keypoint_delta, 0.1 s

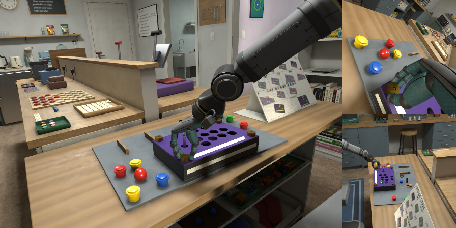R 19 277 499, 1 100 -1, -83 1 56, 18, tips 12 24 104, 20 55 106, 6 55 105. Base. Camera 358, -2 31 95, 100 6 0

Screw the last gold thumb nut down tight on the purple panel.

R500498500480501505515501499t504509498i499492497m500496499 B500500500
